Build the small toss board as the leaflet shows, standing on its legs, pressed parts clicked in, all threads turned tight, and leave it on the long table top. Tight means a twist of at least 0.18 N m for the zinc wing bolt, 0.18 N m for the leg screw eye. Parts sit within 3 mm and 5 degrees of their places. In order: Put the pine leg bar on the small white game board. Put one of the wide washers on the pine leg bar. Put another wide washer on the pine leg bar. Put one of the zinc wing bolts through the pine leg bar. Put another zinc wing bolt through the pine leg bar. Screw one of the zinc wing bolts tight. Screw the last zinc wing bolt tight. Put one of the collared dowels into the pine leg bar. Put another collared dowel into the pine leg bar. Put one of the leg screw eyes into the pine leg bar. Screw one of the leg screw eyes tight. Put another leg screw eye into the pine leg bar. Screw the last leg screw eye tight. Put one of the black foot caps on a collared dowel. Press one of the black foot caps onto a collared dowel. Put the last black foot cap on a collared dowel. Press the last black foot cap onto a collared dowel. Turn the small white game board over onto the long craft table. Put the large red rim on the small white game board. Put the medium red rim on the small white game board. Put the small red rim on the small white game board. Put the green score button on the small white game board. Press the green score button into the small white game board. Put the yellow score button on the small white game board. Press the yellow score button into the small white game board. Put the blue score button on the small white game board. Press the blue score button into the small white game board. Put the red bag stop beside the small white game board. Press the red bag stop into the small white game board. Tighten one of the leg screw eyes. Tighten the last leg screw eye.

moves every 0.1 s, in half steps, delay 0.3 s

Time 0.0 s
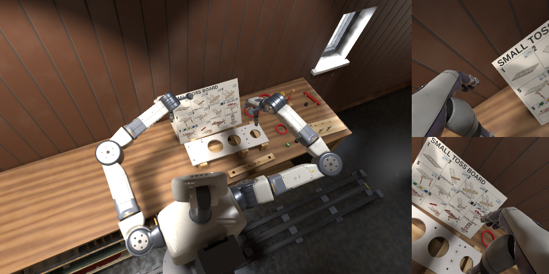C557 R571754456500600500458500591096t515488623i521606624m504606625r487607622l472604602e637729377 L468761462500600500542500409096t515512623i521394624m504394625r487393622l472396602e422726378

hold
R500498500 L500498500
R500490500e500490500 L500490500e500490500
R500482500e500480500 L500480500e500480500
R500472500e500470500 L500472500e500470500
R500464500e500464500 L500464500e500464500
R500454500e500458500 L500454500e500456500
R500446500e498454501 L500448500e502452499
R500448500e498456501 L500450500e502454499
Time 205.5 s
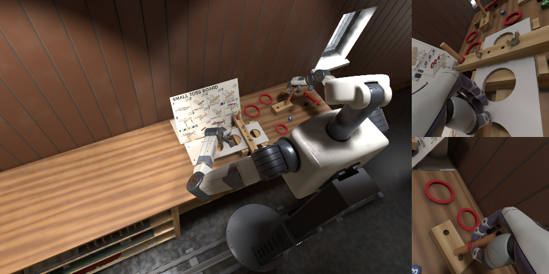C557 R651796536500600501415500552007t515535624i524557625m506558625r490542556l478541551e710737455 L547818461506599509442511419014t515468624i521439626m504439625r487438622l473436609e511755361

R433488403498472501500 Lt499506501
R432486401498472501500 Lt499506502
R432484401498472501500
R433486403500472500500e497504499
R432486401498472501500
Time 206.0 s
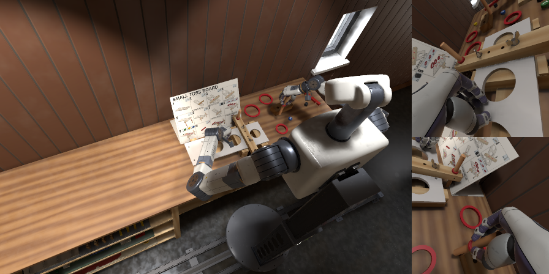C557 R634792510500600500405500531007t515535624i524557625m506558625r490544556l478542551e716737450 L547818461506599509442511419014t515468624i521439626m504439625r487438622l473436609e511755361

R433486403497472499500
R433486403497472499500
R433486403500472500500
R433484403500474500500
R433484403498474501500
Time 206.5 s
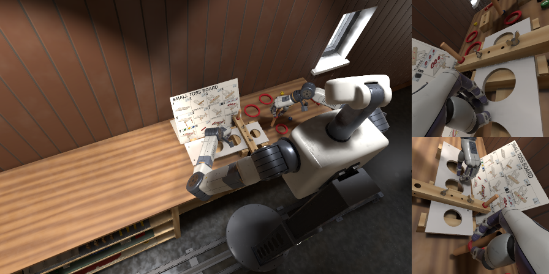C557 R617788484501600500400501506007t515535624i524557625m506558625r490544556l478542551e715740449 L547818461506599509442511419013t515467624i521439626m504439625r487438622l473436609e511756361

R432484404498472501500
R432486404497472499500
R433484403499472498500
R442488416500476500500
R456490438500484500500
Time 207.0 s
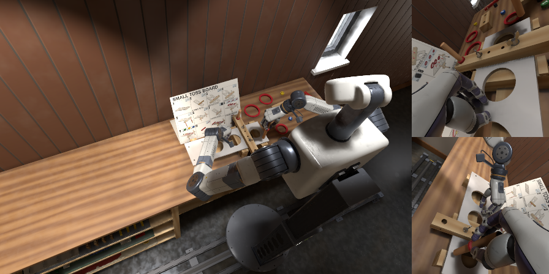C557 R600784458500600500402500482007t515535624i524557625m506558625r490544556l478542551e704747450 L547818461506599509442511419013t515467624i521439626m504439625r487438622l473436609e511756361

R474494464498490501500
R488498489
hold
hold
hold
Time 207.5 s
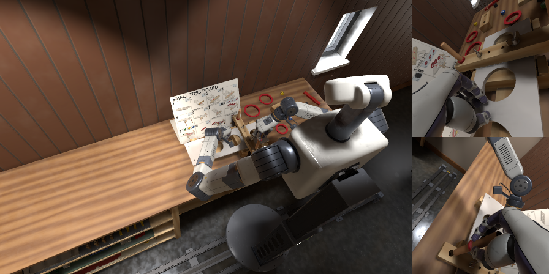C557 R589781442500600500406500467007t515535624i524557625m506558625r490544556l478542551e690753451 L547818461506599509442511419013t515467624i521439626m504439625r487438622l473436609e511756361

hold
hold
Lt499507501
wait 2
R498504501
R500510500
R503520501
R503526501503500501500
R503526501
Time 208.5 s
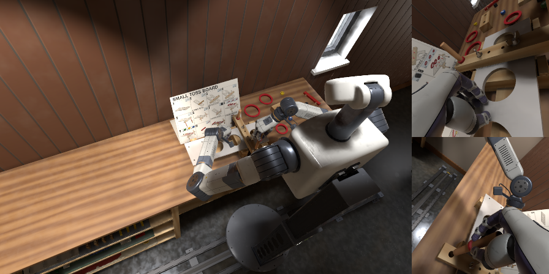C557 R589781442500600500406500467007t515535624i524557625m506558625r490544556l478542551e690753451 L547818461506599509442511419013t515468624i521439626m504439625r487438622l473436609e511756361

R503520501
R501514502 Lt499506502
R499510503
R498508504
hold
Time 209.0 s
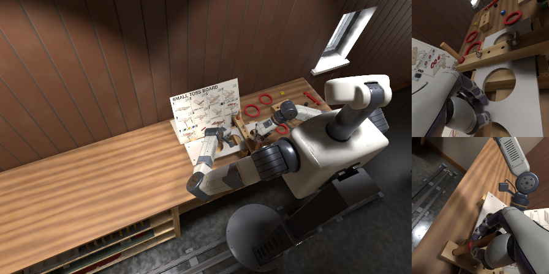C557 R590786441500600501406500467007t515535624i524557625m506558625r490544556l478542551e692754449 L547818461506599509442511419014t515468624i521439626m504439625r487438622l473436609e511756361

hold
R498500501
R498498501
R497494502
R498492504
Lt499507501
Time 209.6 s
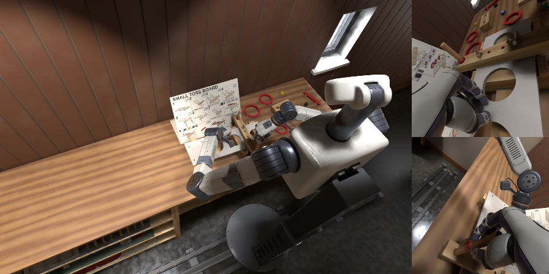C557 R590788441500600501406500467007t515535624i524557625m506558625r490544556l478542551e692754449 L547818461506599509442511419013t515467624i521439626m504439625r487438622l473436609e511756361

hold
hold
R499502503499500503500
hold
R500506500501500502500
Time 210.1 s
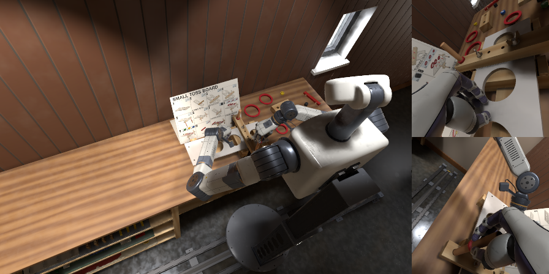C557 R590786441500600501406500467007t515535624i524557625m506558625r490544556l478542551e692754449 L547818461506599509442511419013t515468624i521439626m504439625r487438622l473436609e511756361

R498508501501500502500
R498510501
R499508503
hold
hold
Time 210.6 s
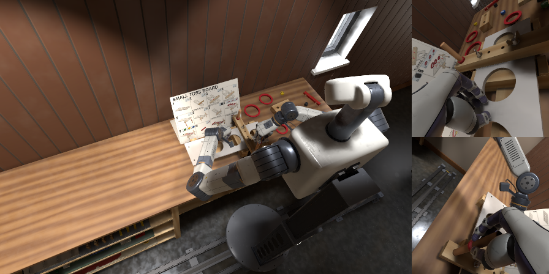C557 R590787441498600502406498467007t515535624i524557625m506558625r490544556l478542551e693754448 L547818461506599509442511419013t515468624i521439626m504439625r487438622l473436609e511756361

Lt499506502
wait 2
R498508504
R498514504
R498528501
R498540501
R498552501
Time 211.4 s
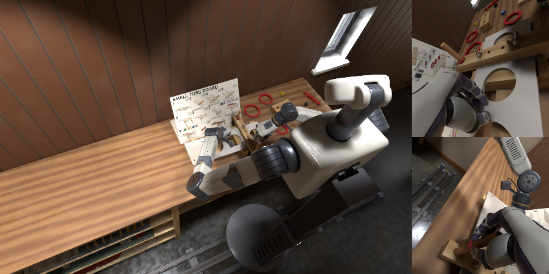C557 R591789441498600502406498467007t515535624i524557625m506558625r490544556l478542551e693754448 L547818461506599509442511419013t515467625i521439626m504439625r487438622l473436609e511755361

R499558503t501513496i498494498m500492496 Lt499507501
R499560503
R499556503
R498544501
R499532503
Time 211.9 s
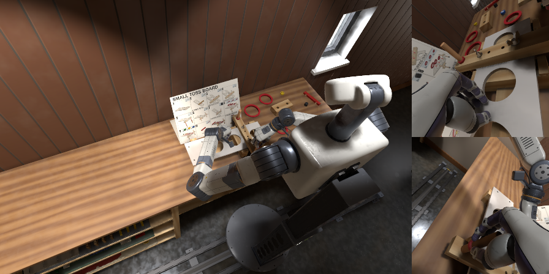C557 R591800441498600502406498467007t515535624i524557625m507558625r490544556l478542551e694756445 L547818461506599509442511419013t515467624i521439626m504439625r487438622l473436609e511756361

R501520502
R501512502
hold
hold
hold
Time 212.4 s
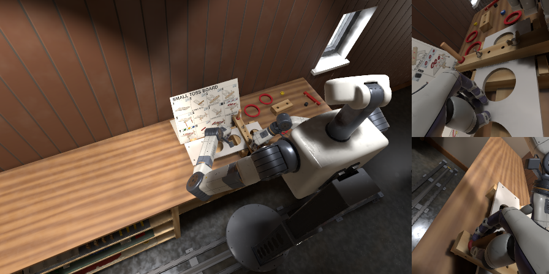C557 R590809441497600502406498467007t515535624i524557625m507559625r490544556l478542551e694758442 L547818461506599509442511419013t515467624i521439626m504439625r487438622l473436609e511756361

Rt500507498i499497499m500496498
Rt500499500i500499500m500499500
Rt500498500i500502500m500502500
Rt500496500i500504500m500504500
Rt500490500i501512500m500510500r500499502l500499501
Ri500512499m500511499r500496504l501497503
Rt500494500i499508500m500507500r500499505l500499504
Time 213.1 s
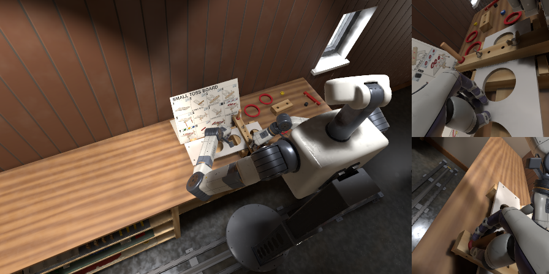C557 R590809441498600502406498467010t515534624i524558626m507560625r490544556l478542551e694758442 L547818461506599509442511419013t515467624i521439626m504439625r487438622l473436609e511756361

Ri499502500m500501500r500499503l500499503
Rr500500506l501499506
Ri500499500r500499505
Ri500499500r500499504
Rr500500502
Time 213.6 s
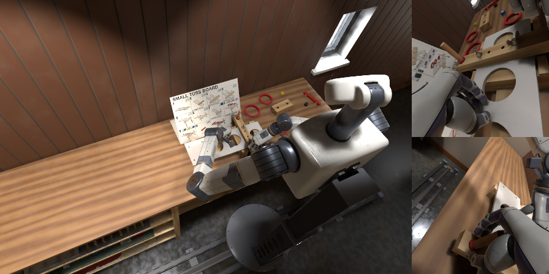C557 R591809441498600502406498467031t515525624i524571625m507571625r490541560l478540554e694758442 L547818461506599509442511419014t515468624i521439626m504439625r487438622l473436609e511756361

hold
Lt498506502
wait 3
R497500502
R497490502 Lt499507501
R499470503
R499448503e502494506
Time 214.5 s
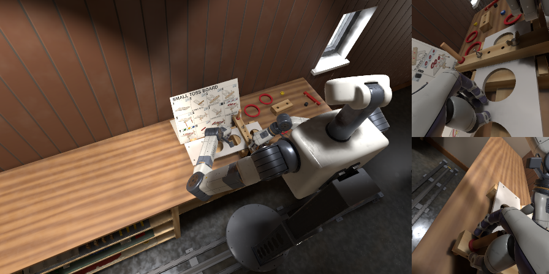C557 R591809441498600502406498467030t515524624i524569625m507570625r490540566l479539559e694758442 L547818461506599509442511419013t515467625i521439626m504439625r487438622l473436609e511756361

R498430504
R497430502
R498444504
R499468503
R498488504
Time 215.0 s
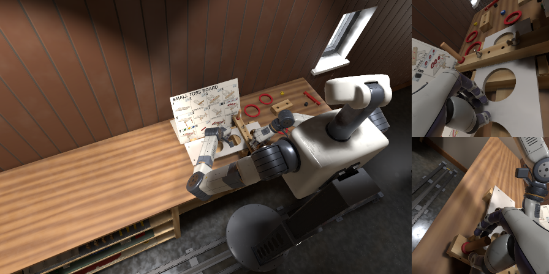C557 R591799441497600502406498467030t515524624i524569625m507570625r490540566l479539559e694756444 L547818461506599509442511419013t515468624i521439626m504439625r487438622l473436609e511755361

R497498502
hold
hold
hold
Rt500496501i500506501m499496498
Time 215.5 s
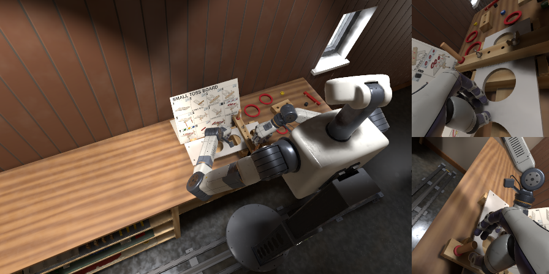C557 R590791441498600502406498467030t515524624i524569625m507570625r490540566l479539559e694755446 L547818461506599509442511419013t515468624i521439626m504439625r487438622l473436609e511755361

Rt500485502i498517502m498484487
Rt500473501i496529501m499474467
Rt500469498i495529498m500481462
Rt500478497i493518496m501492470
Rm501499481
Rt500496499
hold
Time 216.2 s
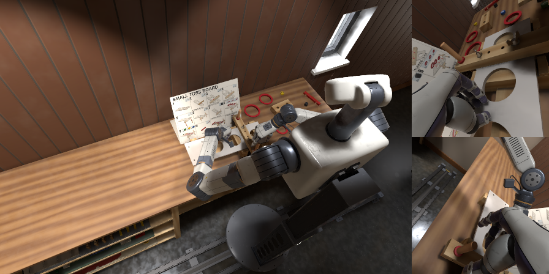C557 R590791441498600502406498467057t515499626i520598627m505545594r490540566l479539559e694755446 L547818461506599509442511419013t515468624i521439626m504439625r487438622l473436609e511755361

R499502503
R499506503 Lt499507501
R499514503e500512500 L499516496e498512497
R497522502e500524500 Le495520496
R497530502e500532500 Le492526496
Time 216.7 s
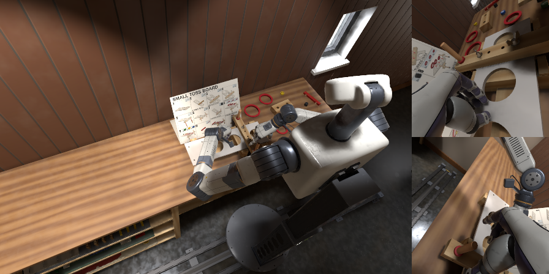C557 R591791441498600502406498467071t515488623i515605624m506544575r490540566l479539559e694755446 L547818461506599509442511419013t515468624i521439626m504439625r487438622l473436609e511755361

R497532502e500534500 Le492528496
R499538503e500538500 Le492532496
R499540503e501540502 L499516498e491534497
R498540501e501540502 Lt500507502e492534498
R498538501e500536500 Le493530497
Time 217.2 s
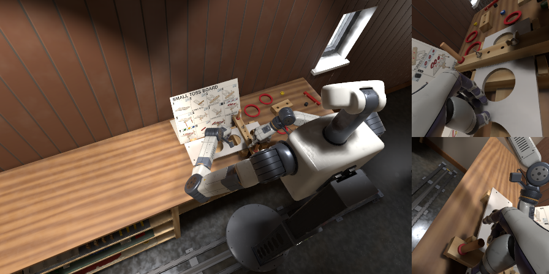C557 R590798441498600502406498467071t515488623i515605624m506544575r490540566l479539559e694761446 L547818461506599509442511419013t515467624i521439626m504439625r487438622l473436609e509760360

R502544503m500501503e502534496 Le493526497
R507546503m500499506e504528495 L499518498e496522498
R509546503m500498509e506520494 Le498518497
Rm500499514
Rm500500511
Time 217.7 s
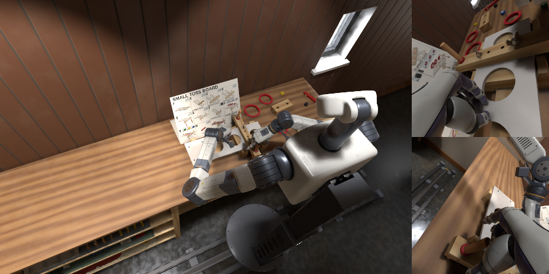C557 R589803441495600503406497467072t515488623i515605624m506545564r490540566l479539559e693770447 L547818460506599510442511420013t515467624i521439626m504439625r487438622l473436609e507767360

R501506497m500502505
Rm499501503
hold
Rm500500501
R503502501502502499500t500510501i500490501m500501497 L498520497t499505501
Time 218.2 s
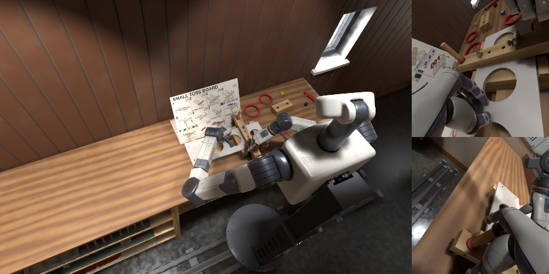C557 R591809442498600502406498467071t515488623i515605624m506543578r490540566l479539559e694773446 L547818461506599509442511419014t515469624i521439626m504439625r487438622l473436609e506769360

R514498507505508497500t500511501i500489501m500501496 L498522497
R532492520509518496500t500514501i500486501m500500497 L498526497
R553484532514528493500t500512500i500487500 L499530496499502498500
R565482543516536492500t500512500i500487500 L499534496
R569484550518540491500t500512500i500501500 L498536497t498506502
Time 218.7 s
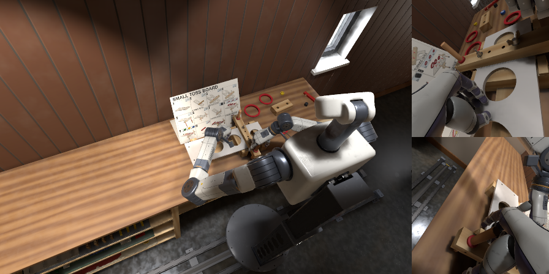C557 R592808443499600504404500471056t515498624i515595625m506544575r490540566l479539559e695772446 L547818461506599509442511419014t516468624i521439626m504439625r487438622l473436609e506769360

R579496554519540490500t500512500
R574496554521540491500t500510500 L501534497
R571500554519540490500t500509500i500501500 L501536497497500499500t497509502
R569502553519542490500t500508500 Lt497508502
R569504553519542490500t500500499i500494500m500500499 Lt498509502
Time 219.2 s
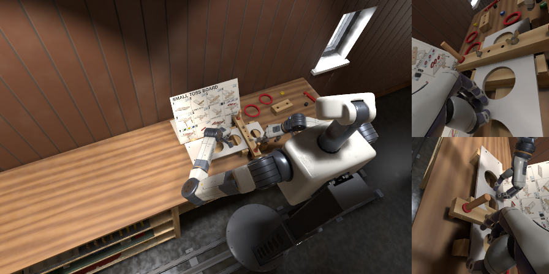C557 R610804453510598518400509504035t515516625i515589625m506543575r490540566l479539559e708767442 L547818460507599509441511420011t516466624i521439626m504439625r487438622l473436609e506768360

R569504553519540490500t500500499i500497500 Lt498509503
R570504555519540490500t500502500i500488500
R569504553519542490500t500501501i500488500 Lt497510503
R567504554521542488500t500501501i500488500
R567504554519540490500t500499500i500495500 Lt497511502
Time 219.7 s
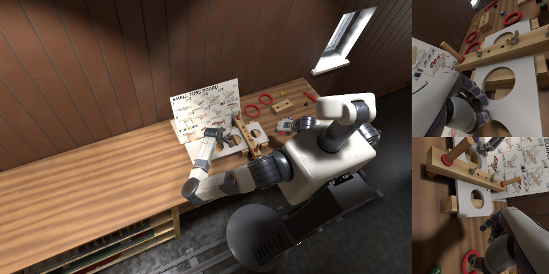C557 R630804466526592528410513541027t515522624i515586625m506543574r490540566l479539559e720762435 L547818460507599509442511420011t516466624i521439626m504439625r487438622l473436609e506768360

R567508554518540488500t501507498i501495499r500500499
R567516554518540488500t500502500i500496500m500500501r500499500
R562528550518538491500i500495500 Lt498512502
R555544547516534492500r500500501
R552556542515532490500t500505499i500495499m500500499r500501500
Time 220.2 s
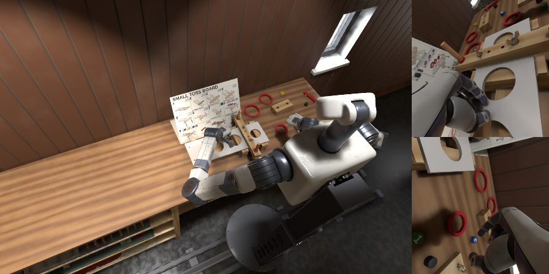C557 R649804479545584530432510573016t515527624i516572625m506543574r490540566l479539559e725760431 L547818460507599509442511420012t516466624i521439626m504439625r487438622l473436609e506768360

R549560542515530490500t500500499i499499500m500501500 L498536497
R544556538513526494500t500499500
R534542530509520496500m500500501 Lt497512502
R518526519505512497500 Lt497512502
R505514511502506496500 Lt497512503
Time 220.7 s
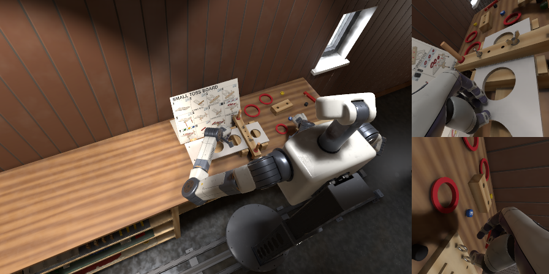C557 R665816489559576526457503590013t515528624i515567625m506544574r490541566l479539559e723764426 L547818460507599509442511420012t516466624i521439626m504439625r487438622l473436609e506769360

Lt497512503
R498502504500500500500
hold
hold
hold
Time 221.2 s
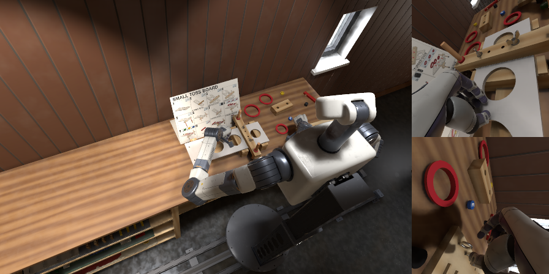C557 R669820492563574524465500594015t515525624i515568625m506543575r490541566l479539559e721766424 L547818460507599509442511420012t516466624i521439626m504439625r487438622l473436609e506769360

Lt497513502
hold
R496504505
Lt497513503
R496502505
hold
R496502505
hold
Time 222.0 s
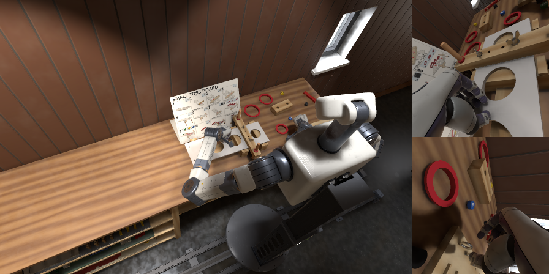C557 R669820492562574524464500593015t515525624i515568625m506543575r490541566l479539559e721766424 L547818460507599509442511420013t516467624i521439626m504439625r487438622l473436609e506769360

R499506506
R499510506
R502518506500498500500
R504524507500496500500e508494504 Lt497514502
R508526509499496498500e508492504
R508522512499496498500
R507518510
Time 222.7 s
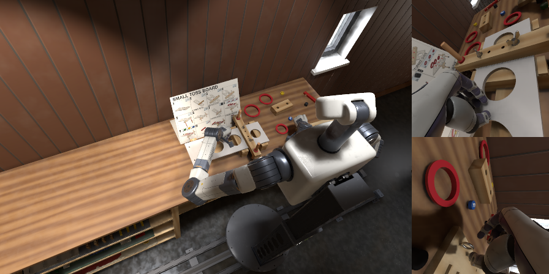C557 R669822492562574524464499593015t515525624i515568625m506543575r490541566l479539559e721766424 L547818460507599509442511420013t516467624i521439626m504439625r487438622l473436609e506769360

R507516507
R504512507
R502508506
hold
hold
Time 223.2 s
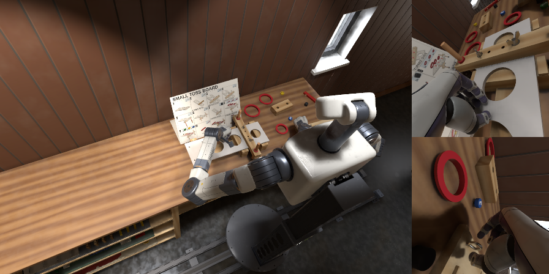C557 R672827494562574526462500592015t515525624i515568625m506543575r490541566l479539559e722765425 L547818461507599509442511420013t516467624i521439626m504439625r487438622l473436609e506769360

R498502504t500505500i500495500
hold
Rt500505500i500494500 Lt496513503
Rt500504500i501494500
Rt500504500i501494500
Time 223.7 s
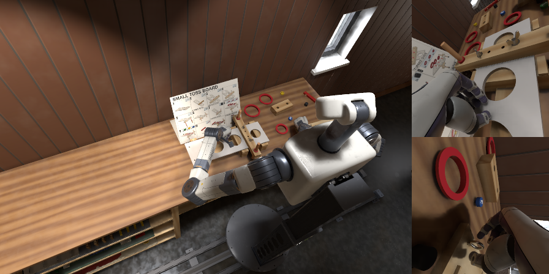C557 R672828494562574526462500592012t515528624i515566626m506543575r490541566l479539559e723765425 L547818461507599509442511420013t516467624i521439626m504439625r487438622l473436609e506769360

Rt500504500i501494500
Rt500504500i501494500
Rt500505500i501494500 Lt497514502
Rt500505500i501494500
Rt500505500i500496499
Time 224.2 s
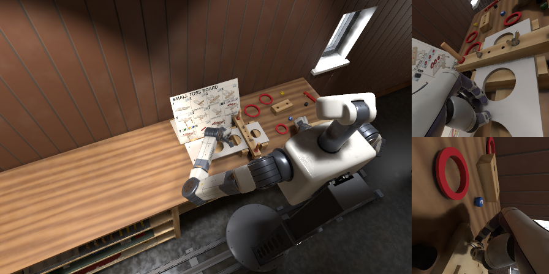C557 R672828494562574526462500592001t515534624i516557626m506543575r490541566l479539559e723765424 L547818460507599509442511420013t515467625i521439626m504439625r487438622l473436609e506769360

Rt500505500
Rt500505499i500496499
Rt501514495i502487495m500500498r500500498l500501499
Rt502521492i504480491m500500497r500500497l500500497
Rt502522491i504478490m500500497l501500497
